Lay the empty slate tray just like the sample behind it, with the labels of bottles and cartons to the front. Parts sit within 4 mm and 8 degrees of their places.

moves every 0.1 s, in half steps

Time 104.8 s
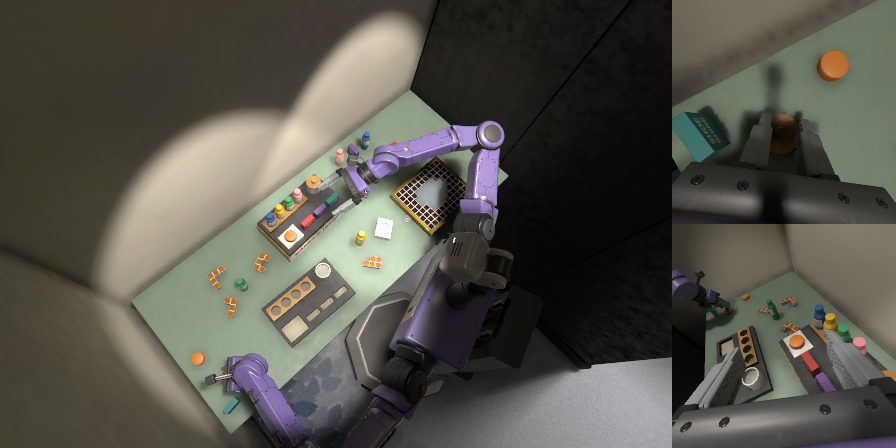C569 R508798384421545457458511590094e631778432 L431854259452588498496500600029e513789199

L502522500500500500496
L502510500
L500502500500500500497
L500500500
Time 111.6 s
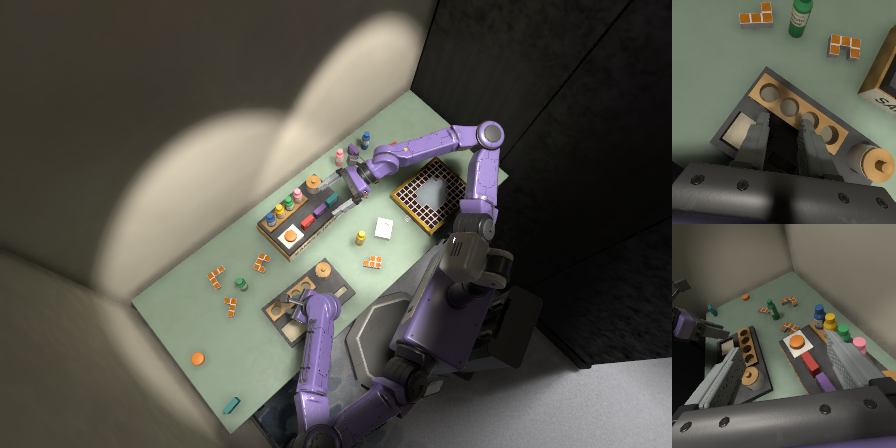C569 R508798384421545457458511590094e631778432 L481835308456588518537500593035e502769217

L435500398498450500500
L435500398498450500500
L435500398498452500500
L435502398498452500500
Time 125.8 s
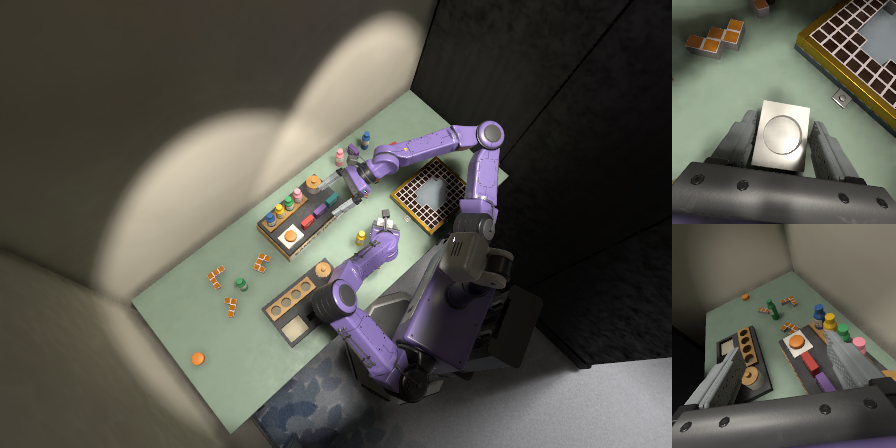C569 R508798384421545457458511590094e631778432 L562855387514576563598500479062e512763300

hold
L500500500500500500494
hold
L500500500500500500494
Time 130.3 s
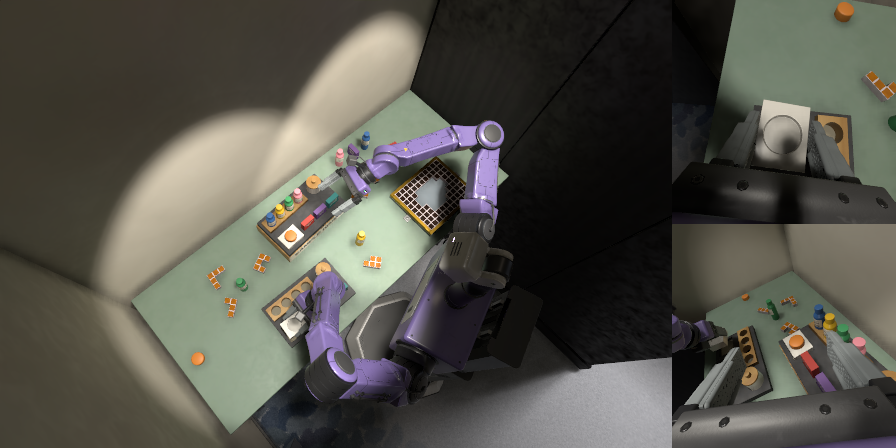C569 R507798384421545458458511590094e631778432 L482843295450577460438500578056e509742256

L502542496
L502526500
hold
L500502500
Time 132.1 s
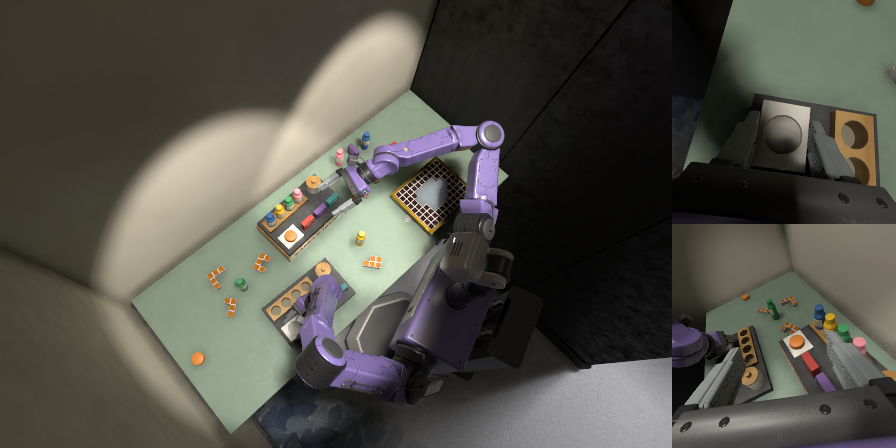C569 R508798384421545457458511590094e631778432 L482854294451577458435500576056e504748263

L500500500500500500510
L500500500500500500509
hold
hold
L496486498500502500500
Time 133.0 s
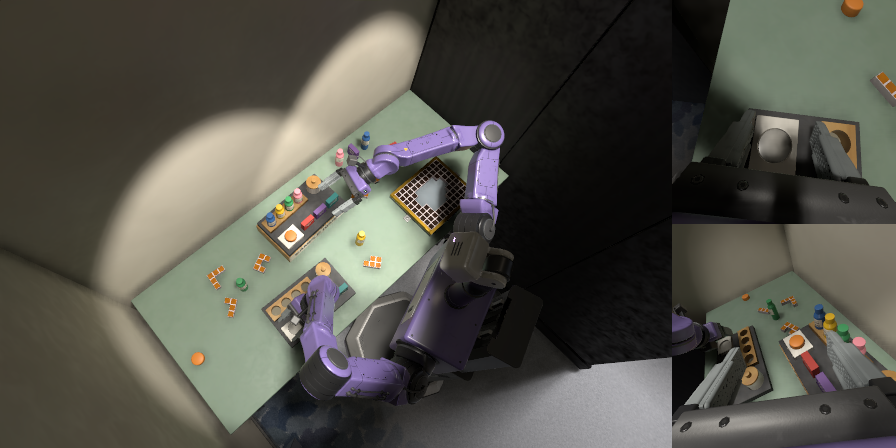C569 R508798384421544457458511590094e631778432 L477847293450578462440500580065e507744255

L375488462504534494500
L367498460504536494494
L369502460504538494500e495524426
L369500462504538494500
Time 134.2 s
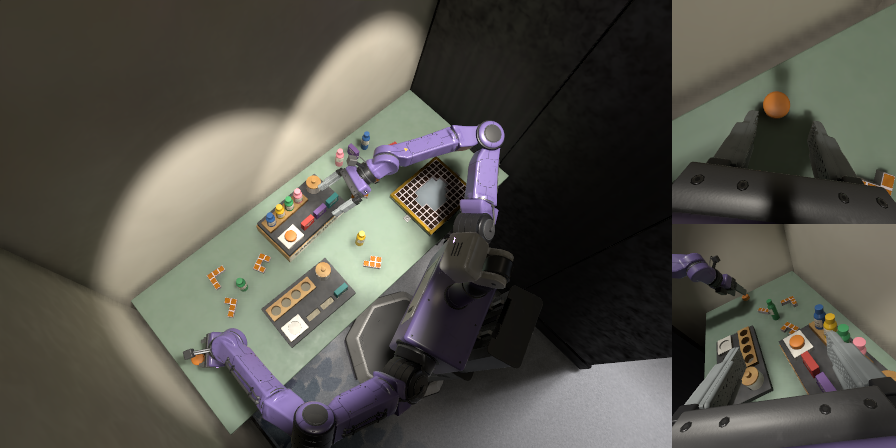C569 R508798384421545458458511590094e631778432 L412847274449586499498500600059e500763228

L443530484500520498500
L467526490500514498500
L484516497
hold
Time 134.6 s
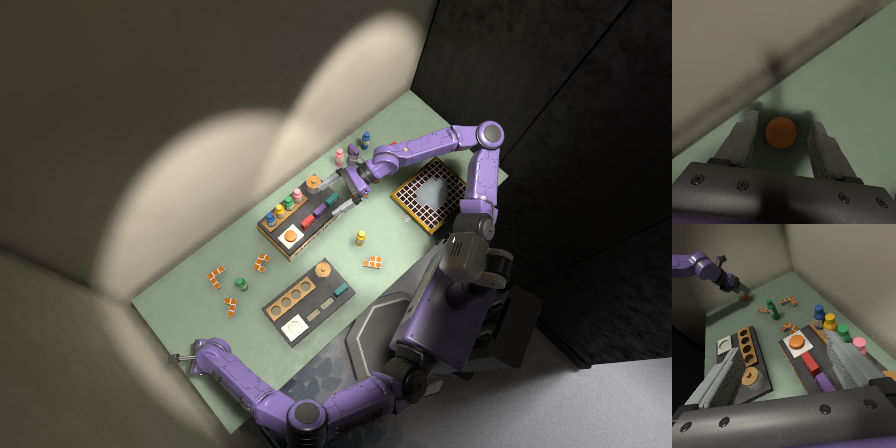C569 R508798384421545457458511590094e631778432 L405852272451587504508500600059e496769229

hold
hold
hold
L502514500500500500497
L502528500
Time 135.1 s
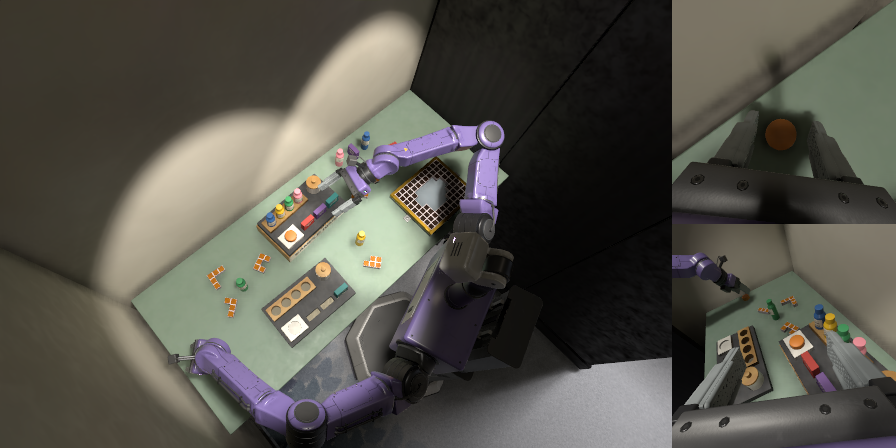C569 R508798384421545457458511590094e631778432 L405852272451587504508500600056e496770229

L502534500500500500497
L500530500
L500518500500500500497
hold
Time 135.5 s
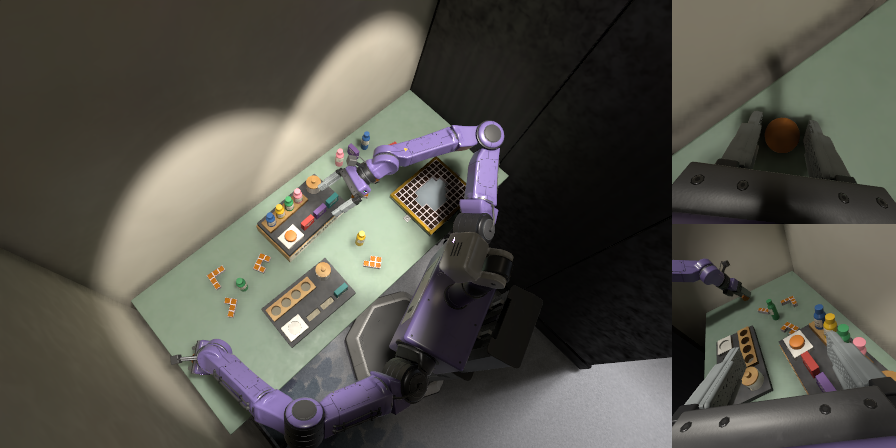C569 R508798384421545457458511590094e631778432 L405857272451587504508500600050e495772230

L500502500500500500496
hold
L500500500500500500497
hold
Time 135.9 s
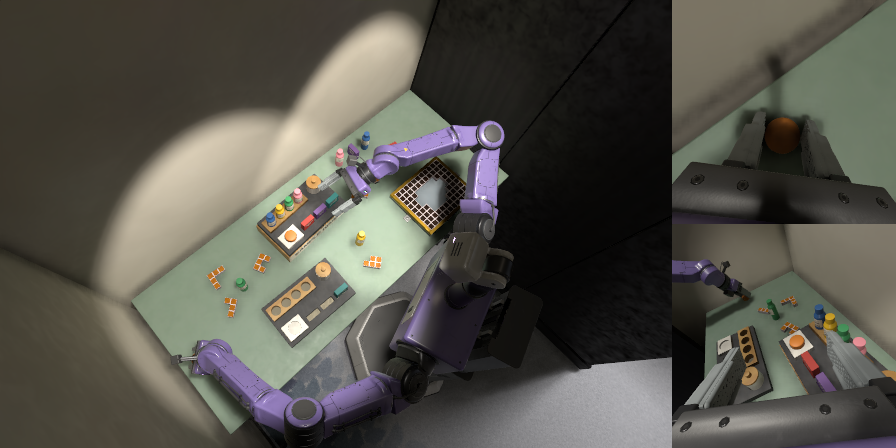C569 R508798384421545457458511590094e631778432 L405858272451587504508500600043e495772230

L500500500500500500497
hold
L500500500500500500497
hold
L500500500500500500497
L502496500
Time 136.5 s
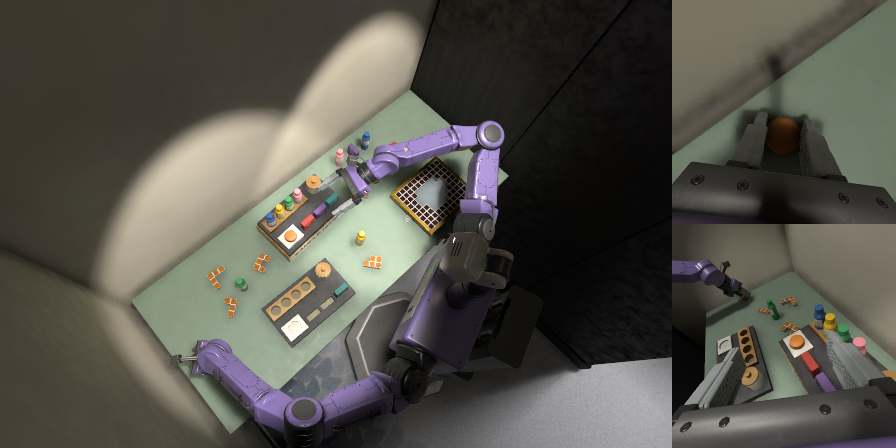C569 R508798384421545457458511590094e631778432 L405858272451587504508500600039e495772230

L506476502500496502500
L518454505500494502500
L551438515500488500500
L584436525500482500500
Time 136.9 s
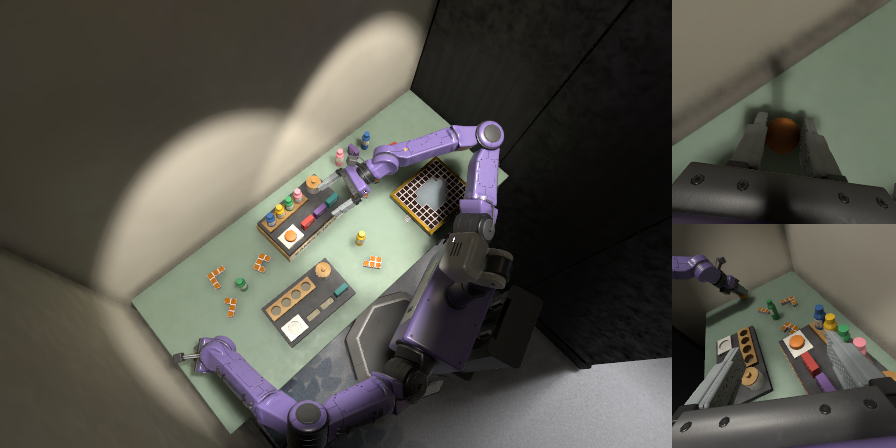C569 R507798384421545457458511590094e631778432 L409851273450587502504500600039e497768228

L610444533500476500500e543428489
L625458538500474500500e542430497
L633472540500474498500e540436503
L637484539500474498500
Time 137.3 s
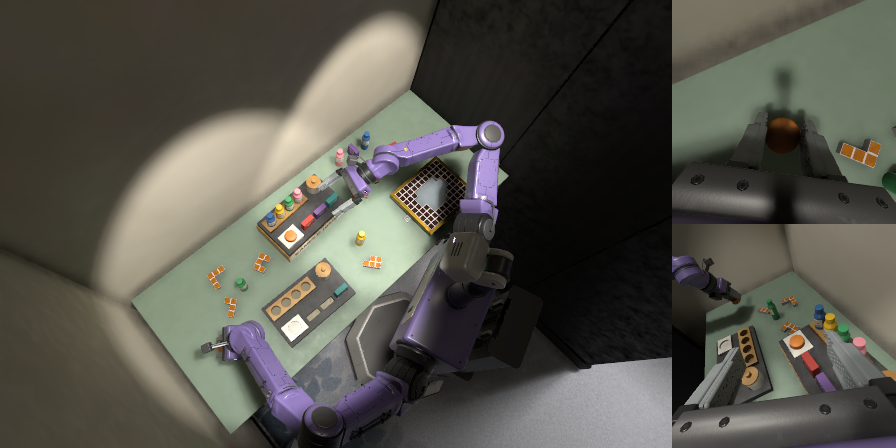C569 R508798384421545457458512590094e631778432 L430843280450587495489499599039e504756227

L637492539500474498500
L637498539500474498500
L637500539500474498500
L637500539498476498500
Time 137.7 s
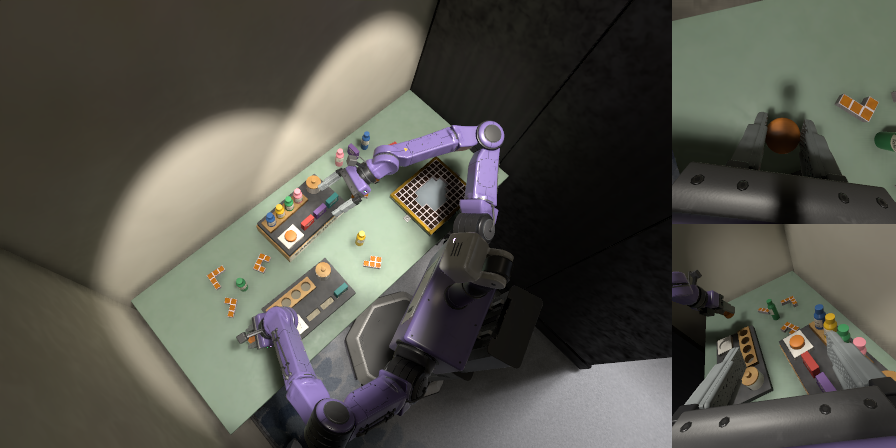C569 R508798384421545457458511590094e631778432 L453843287452587488474499597039e509748230

L635500539498476498500
L631502538500476498500
L616510533500478500500
L598518528500482500500
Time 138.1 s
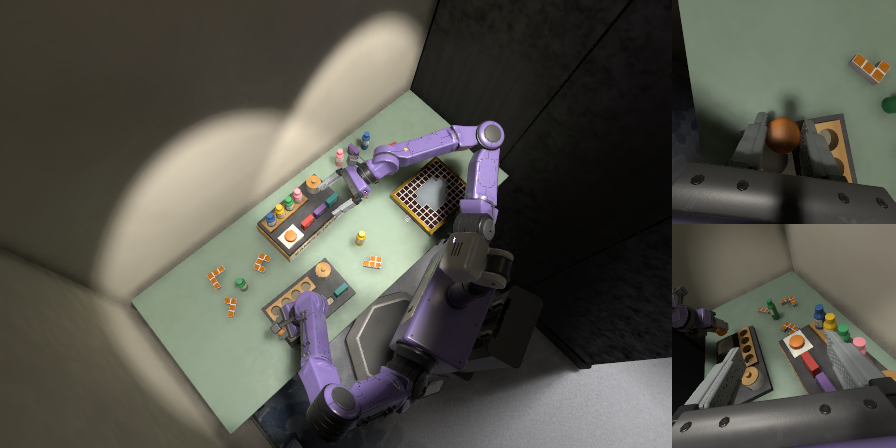C569 R508798384421545457458511590094e631778432 L474843293454587481462499592039e511744237

L567526520500486498500
L541528511
L520522505500496498500
hold
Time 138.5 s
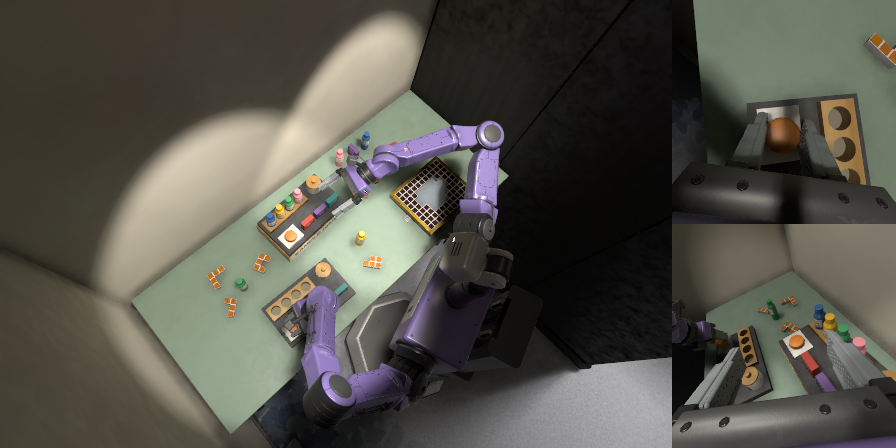C569 R508798384421545457458511590094e631778432 L481847295455587479457500590039e509744243

hold
hold
hold
L498506500
L498510500
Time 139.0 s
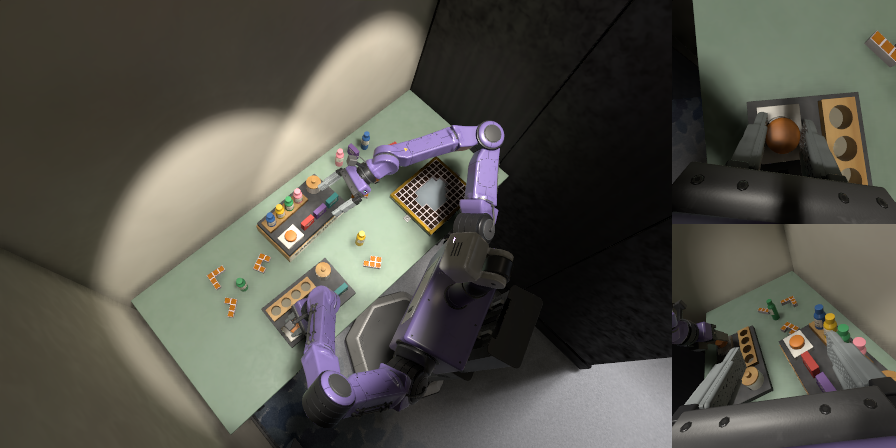C569 R508798384421545457458511590094e631778432 L482848295455587479457500590039e508744244

L500514498
L500516500e495502512
L500516500
L500512500
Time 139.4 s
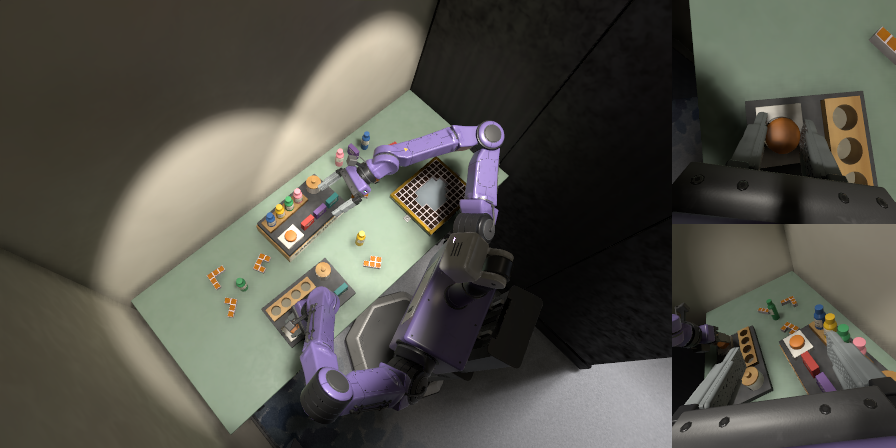C569 R508798384421545457458511590094e631778432 L481851295455587479457500590039e507745246

L500508500
hold
hold
hold
L500500500500500500510
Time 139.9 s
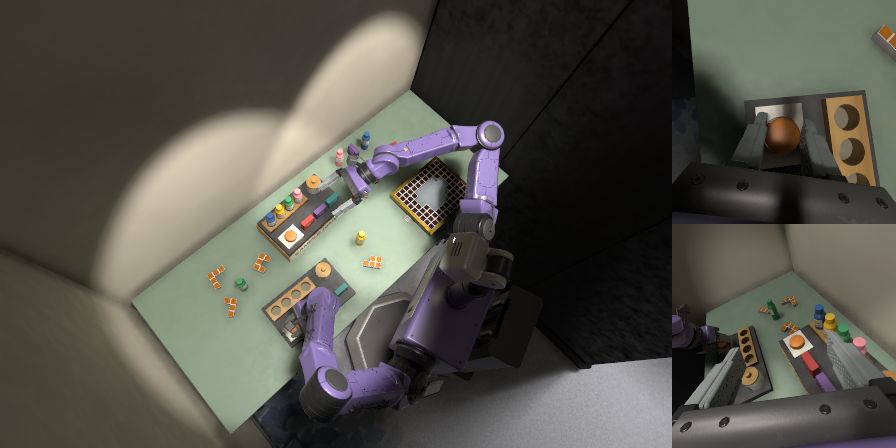C569 R508798384421545457458511590094e631778432 L481851295455587479457500590039e507745246

hold
hold
hold
L500496500
L500476502500502500500
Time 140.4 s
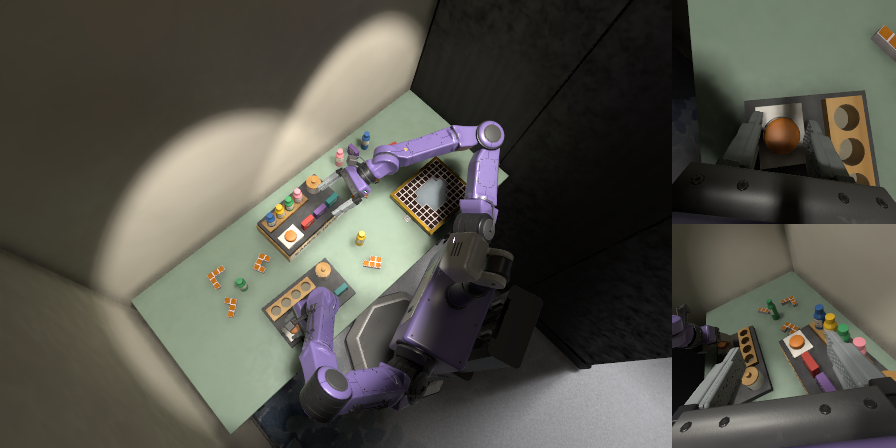C569 R508798384421545457458511590094e631778432 L481851295455587479457500590049e507745246

L494450506500508500500
L473434522500518500500
L450430539500530500500
L429440557500538500500
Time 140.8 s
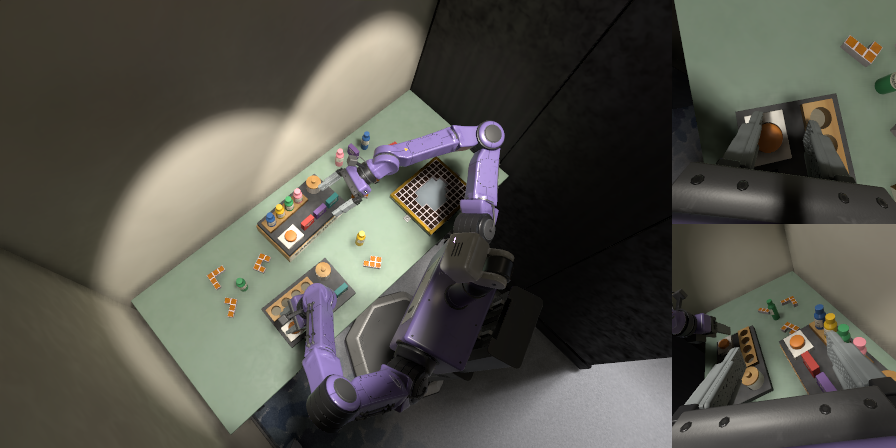C569 R508798384421545457458511590094e631778432 L476840299453587484468500595049e510742242

L416452566500542500497
L408466572500544500500
L407476574500544502500
L407484574502544502500e474522526
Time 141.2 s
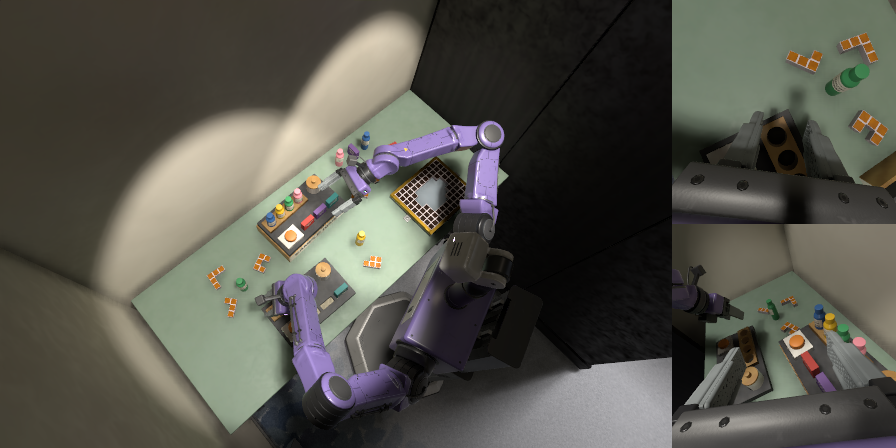C569 R508798384421545458458511590094e631778432 L461835311451587496493501600046e508744243

L407488574502544502497
L409494574502544502497
L412498572500542502497
L422500565500538502497
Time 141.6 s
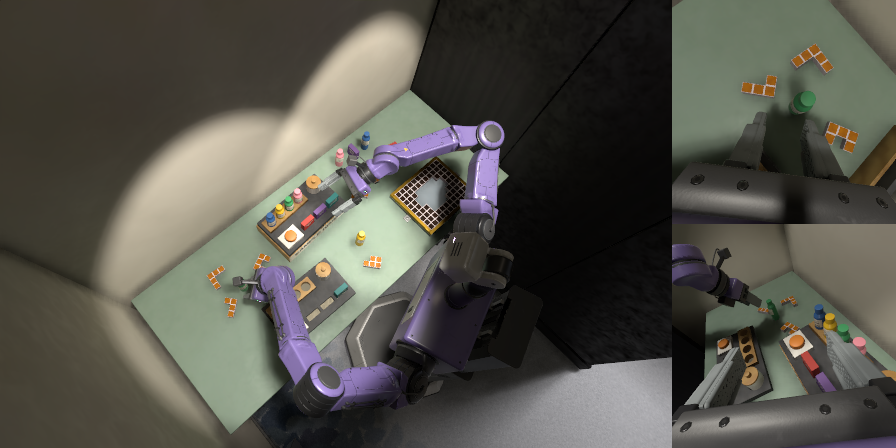C569 R508798384421545458458511590094e631778432 L446833324451587509518501598040e503749248

L431500555502532502497
L447500544502524500500
L460500531502518500500
L477500520
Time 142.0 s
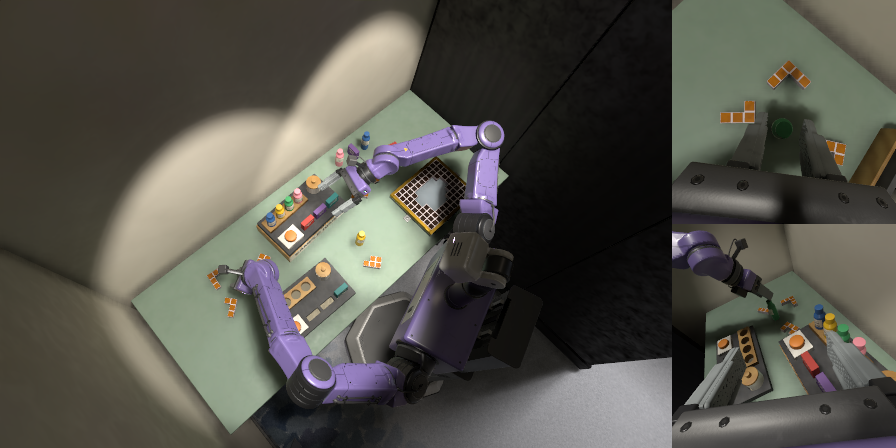C569 R508798384421545458458511590094e631778432 L437833331453587516532500595038e499755252

hold
hold
hold
hold
L500518500500500500497
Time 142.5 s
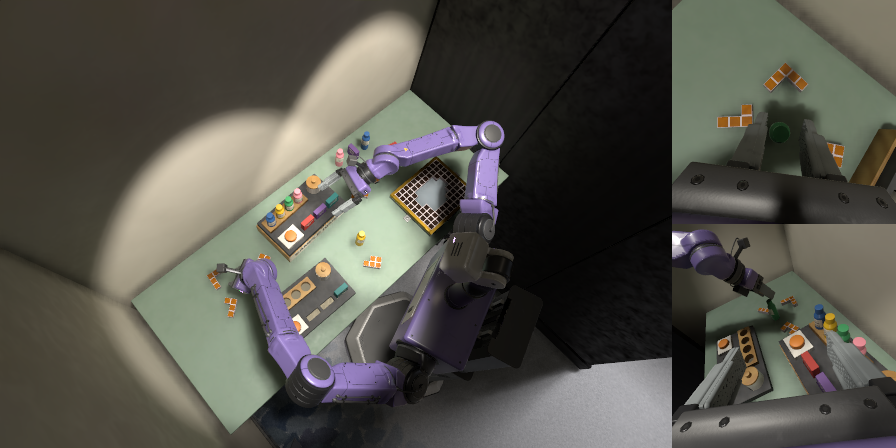C569 R508798384421545457458511590094e631778432 L436833332453587517533500594037e498756253

L500534500
L500544500500502500497
L500538500
L500524500500500500497
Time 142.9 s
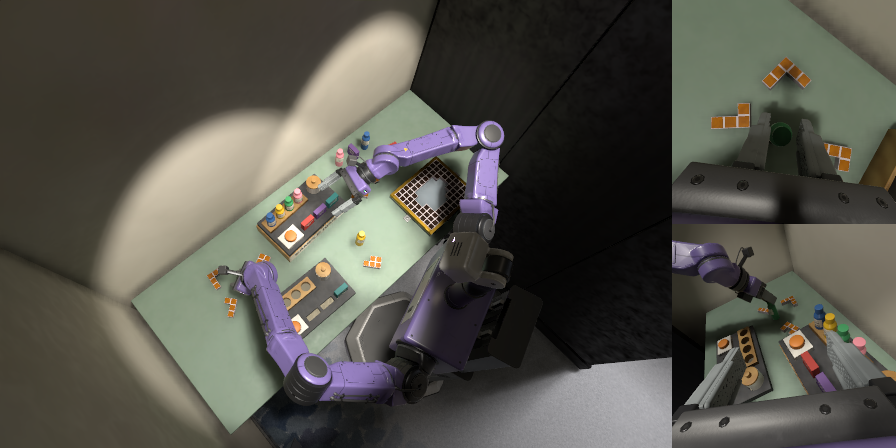C569 R508798384421545457458511590094e631778432 L436840332453587517534500594029e497758254

hold
hold
L502500498500500500497
hold
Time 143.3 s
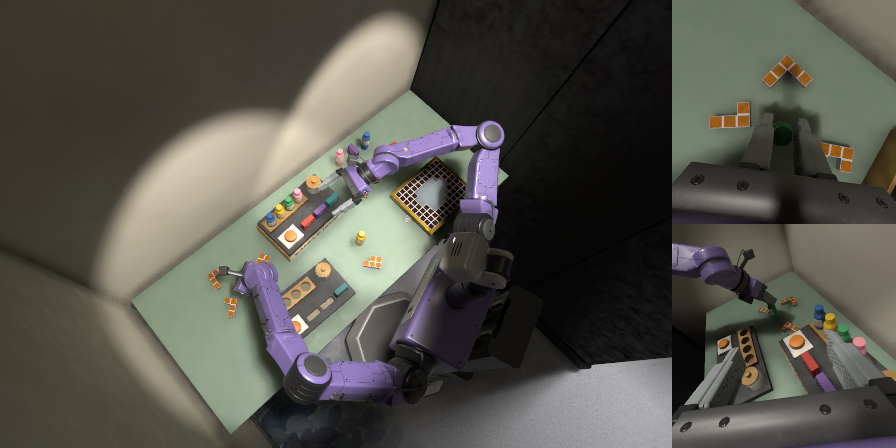C569 R508798384421545457458511590094e631778432 L436841332453587517533500594026e496758254

L500500498500500500497
L500500500
L500500500500500500497
hold
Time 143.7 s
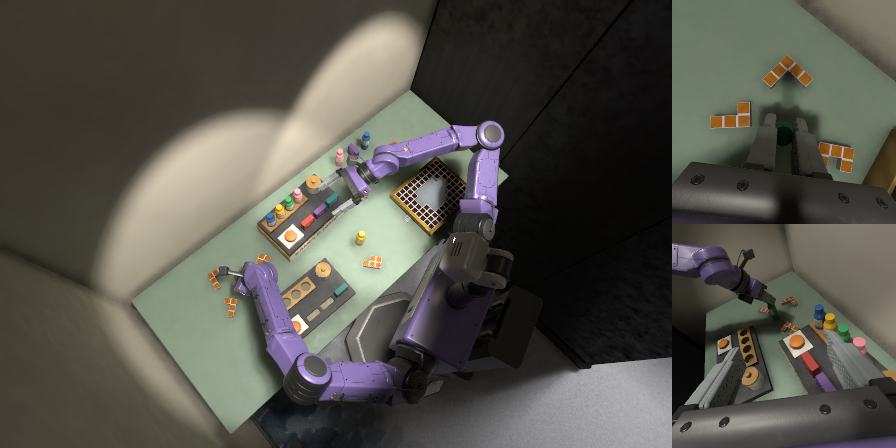C569 R508798384421545457458511590094e631778432 L436841332453587517533500594020e496758254

L500500500500500500497
hold
L500496500500500500497
L504480500
L514460497
L540444493500502500500
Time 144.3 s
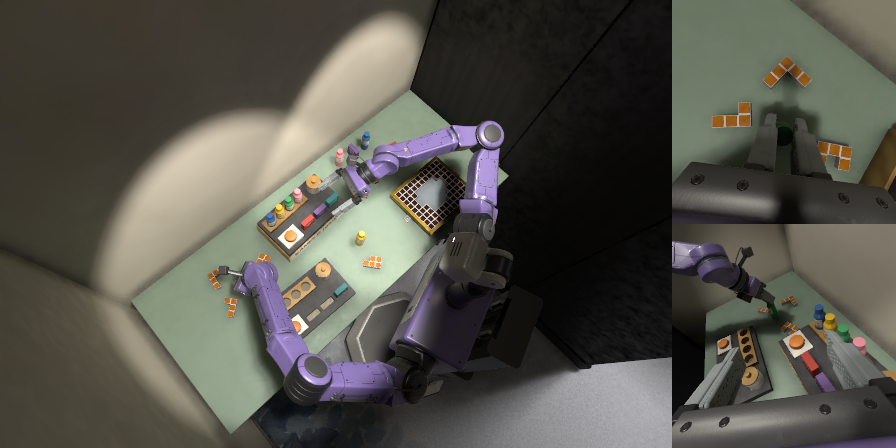C569 R507798384421545457458512590094e631778432 L437838331453587516533500594020e497757253

L569436490500504502500
L595444486500504500500
L609454483500504500500e543450457
L617470480500504500500e543454459
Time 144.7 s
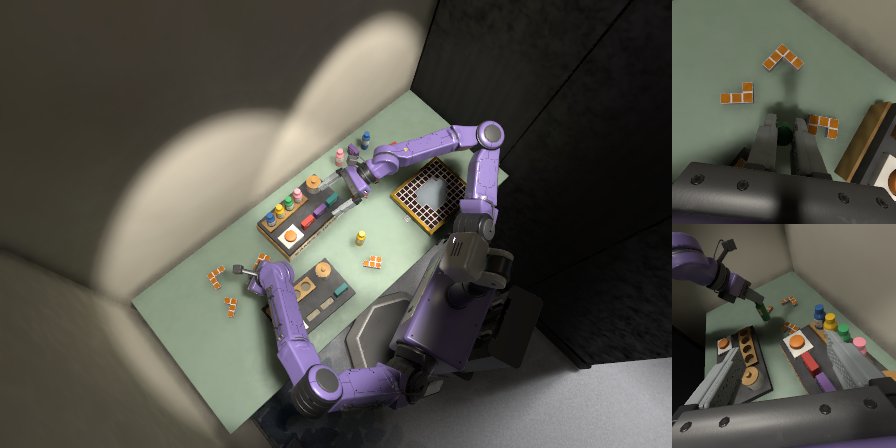C569 R508798384421545457458511590094e631778432 L451829329453587518535500594020e503749247

L621480480500504500500
L619490478
L613498481500504498500
L595508484
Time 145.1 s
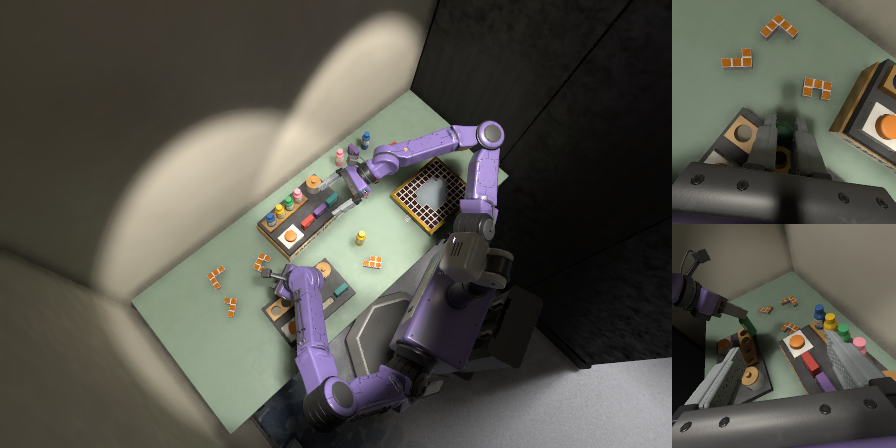C569 R508798384421545457458512590094e631778432 L470826326453586519538500593020e510743240

L577516487
L552524491498502498500
L530526496
L514520499
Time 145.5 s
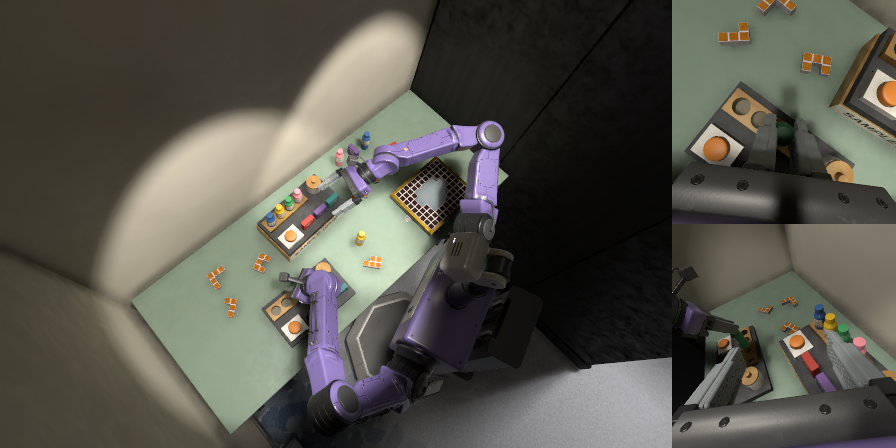C569 R508798384421545457458511590094e631778432 L481829324454587519539500592020e511742240

hold
hold
hold
L502504498
L500508498
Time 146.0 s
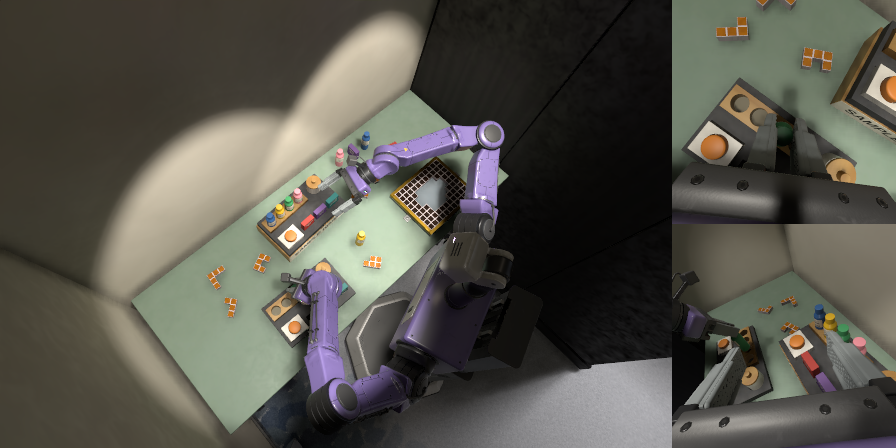C569 R508798384421545457458511590094e631778432 L482831324454587519539500592020e511742240

L500514498
L500516500
L502520500
L502526500
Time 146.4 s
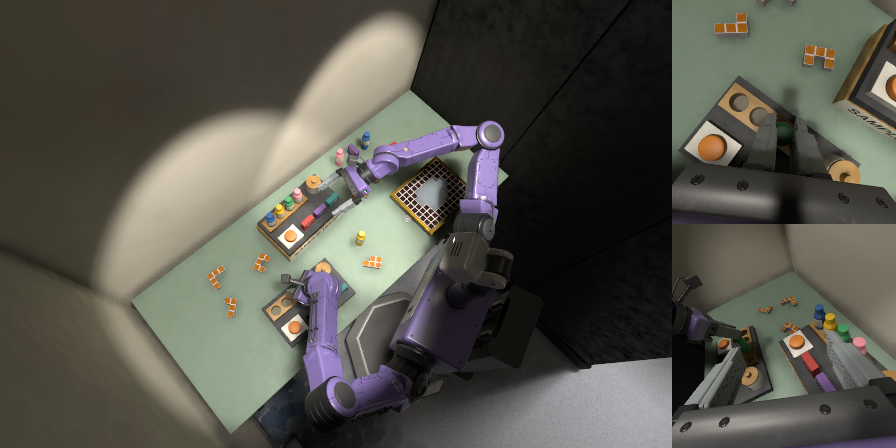C569 R508798384421545457458511590094e631778432 L482833324454587519539500592020e510743241

L500530500
L500530500
L500522500
L500512498
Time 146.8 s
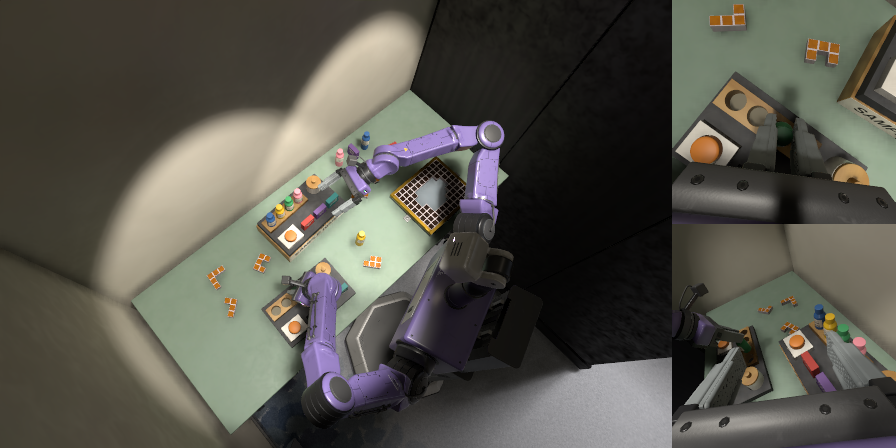C569 R508798384421545457458511590094e631778432 L482838324454587519539500592020e508744243

hold
hold
L500500500
hold
hold
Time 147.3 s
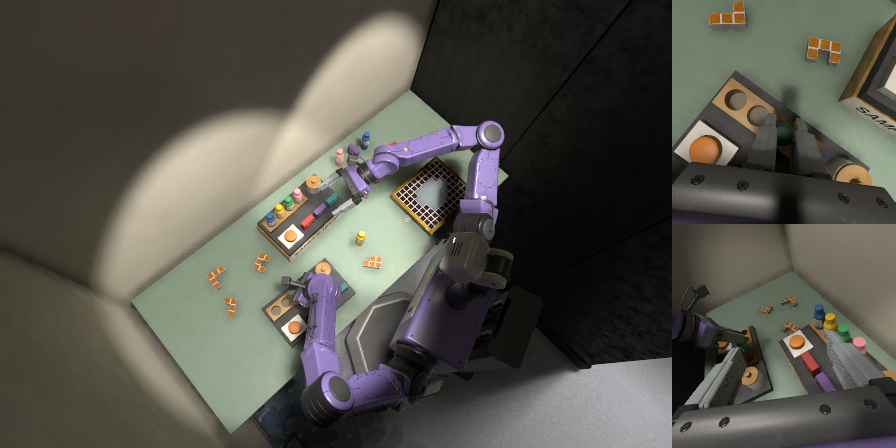C569 R508798384421545457458511590094e631778432 L482839324454587519539500592020e508745243

R500476502502510498500 L500500500500500500510
R500452506502520496500 L500496500
R501422512504532496500 L502474500
R505408516506540494500 L506450506502504500500e523482480
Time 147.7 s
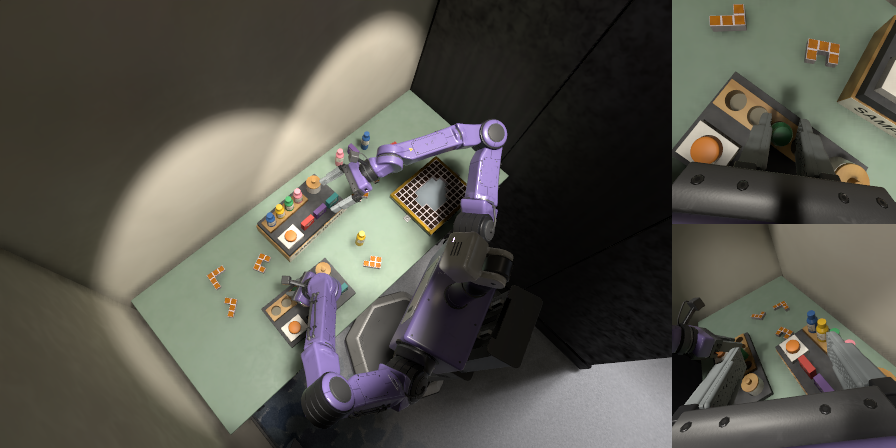C569 R508790386418547468469511595094e632774431 L482837324455587519539500592030e508744243

R510396523506546494500 L528444524500516500500e523480488
R514394529506546494500 L553452549500530500500e516484505
R518396535506546494500e500446476 L572472567500540500500e506490526
R523400541505546492500e495456480 L581486577500544500500
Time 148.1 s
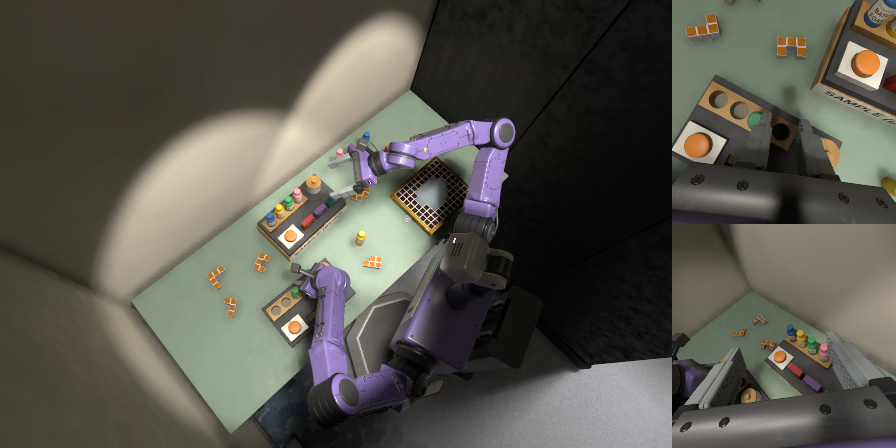C569 R510772390414551492496508600094e632764427 L490829332458587527554500584030e511741243

R529402548505548492500e489464485 L583496581500544500500
R533406552505548492500e487470487 L585500581500546500508
R542414559506546494500e489476489 L587502581500546498500
R548424565506544494500e493484492 L589502578500546498500
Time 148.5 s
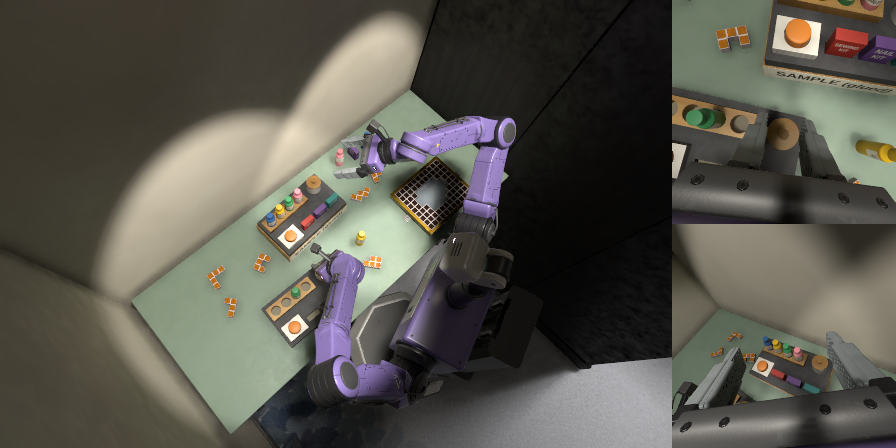C569 R516756400418555517524505597094e631759425 L505829346467587536574501567038e511741252

R551440569506542494500e498490494 L589500578500544498500
R551458569506538494500e500496498 L589500578500544498500
R544474559506532494500e502502500 L587500581502544498500
R535486548504524494500 L587500579502546498500
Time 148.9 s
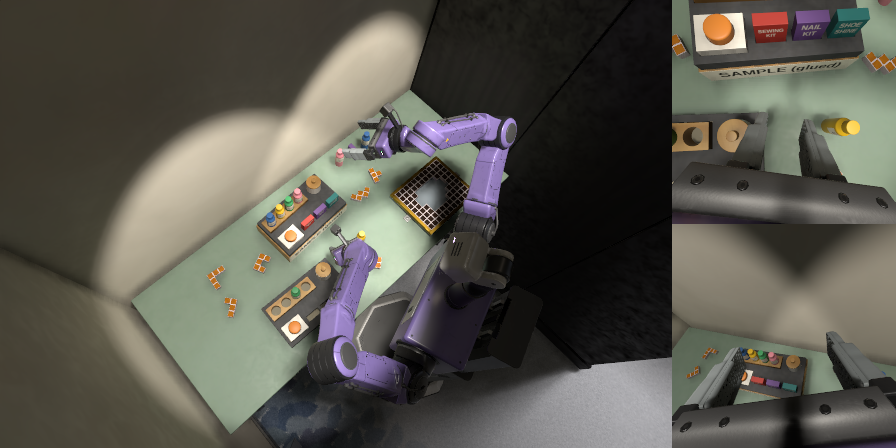C569 R525749411426557536544501590094e631758424 L520829359477587543589500546038e510741263

R520496531502514496500 L585502577502544498500
L583504573500542500500
L574510565500538500500
L564514554500534500500
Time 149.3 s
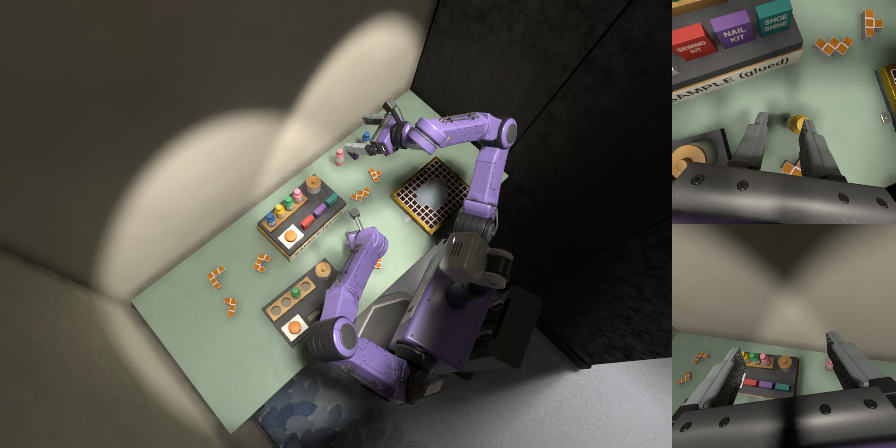C569 R526749413428557539548500588094e632758424 L534830371488588547597501523038e511745274

L547520539502526498500
R500500498 L530522526502520498500
R500500498 L517518513
hold
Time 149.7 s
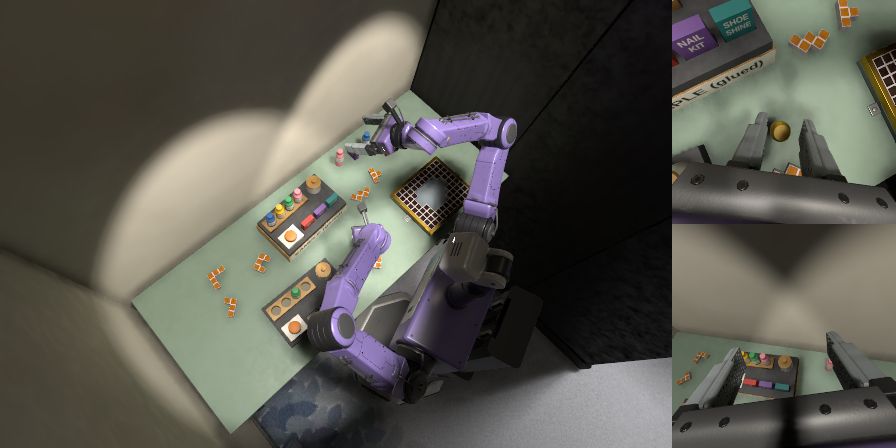C569 R526749413428557539548500588094e632758424 L539833375494588548599500513038e510748280

L502502500500502500500
L500500500
hold
hold
L498518500500500500497
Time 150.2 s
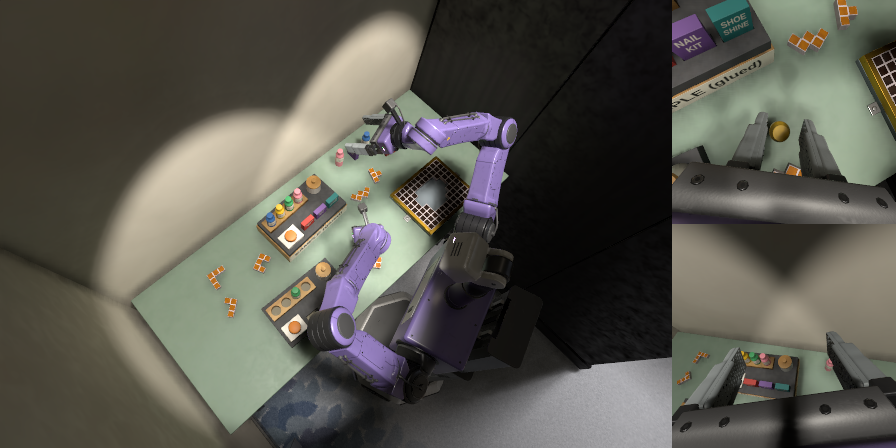C569 R526749413428557539548500588094e632758424 L539834375494588548599500512038e510749281

L498534500
L500542500500500500497
L500536500e505504518
L500522498500500500497e505500512
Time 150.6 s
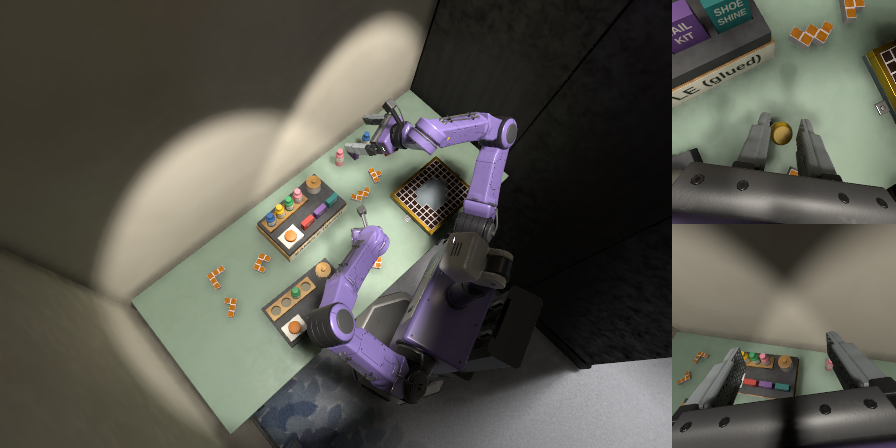C569 R526749413428557539548500588094e632758424 L539839376494588548599500512032e510750283

L500510498e504498506
Le502500502
L502502500500500500497
L500500500
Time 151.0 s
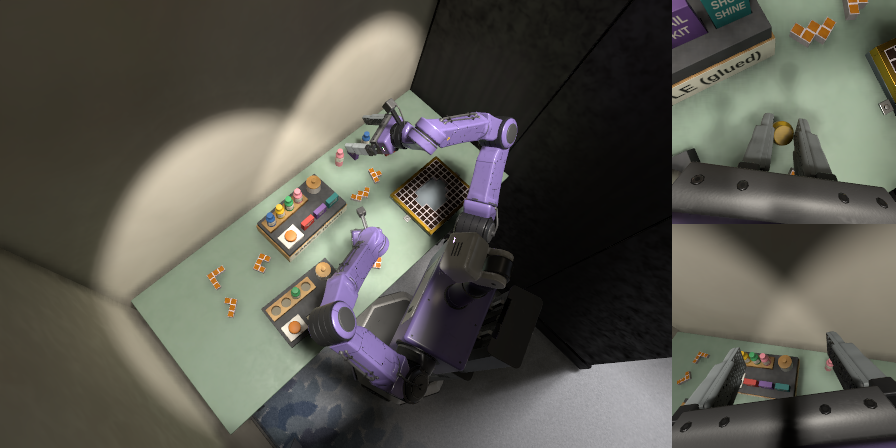C569 R526749413428557539548500588094e632758424 L539841375494588548599500512026e510750284

L500500500500500500497
hold
L500500500500500500497
hold
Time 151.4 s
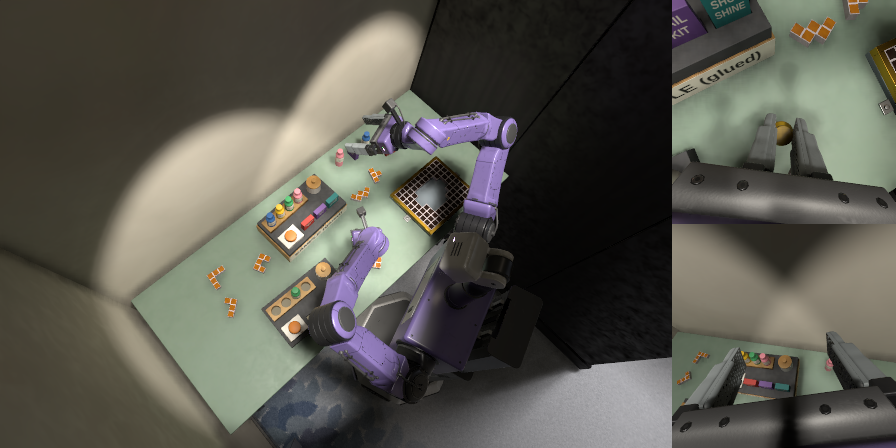C569 R526749413428557539548500588094e632758424 L539841375494588548599500512021e510750284

L500500500500500500497
hold
L500496500500500500497
L500474500
L498446498500498500500
L494412494500496500500
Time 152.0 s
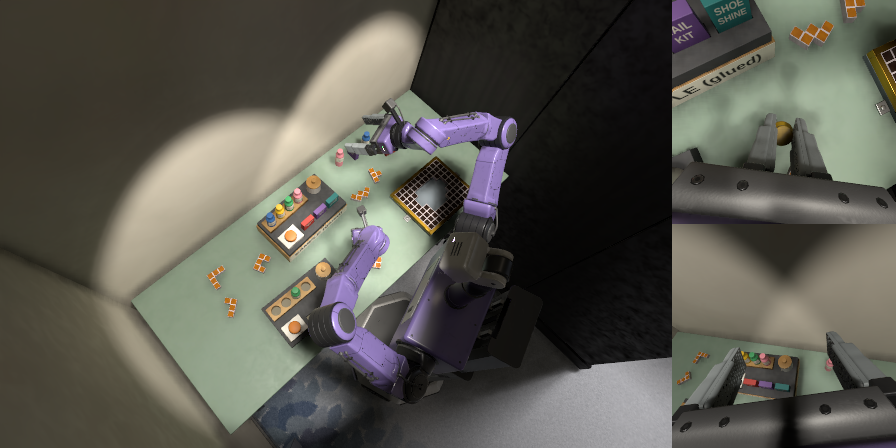C569 R526749414428557539548500588094e632758424 L539837376494588548599500512020e510749282

L485388487500496500500
L474376476500494500500
L458378463500494500500
L438400444500494500500
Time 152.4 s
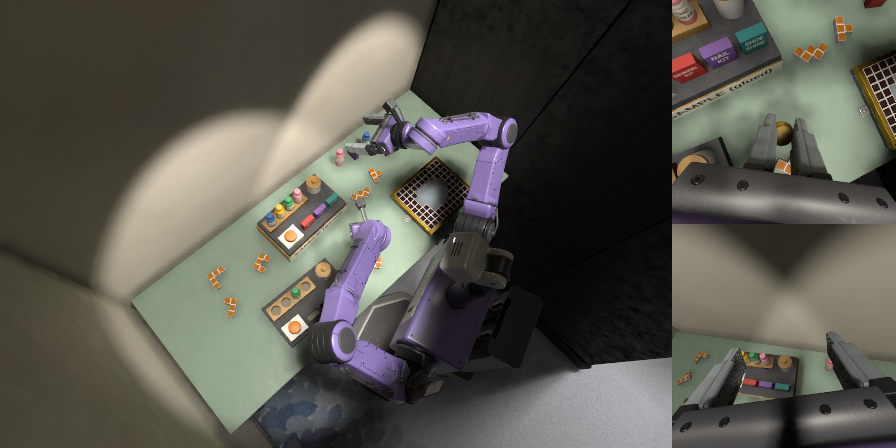C569 R526749413428557539548500588094e632758424 L535818372492588548599500515020e510744271

L419428427500494500500
L406460414500494500500
L398482408500494500500e481520385
L396496405500494500500
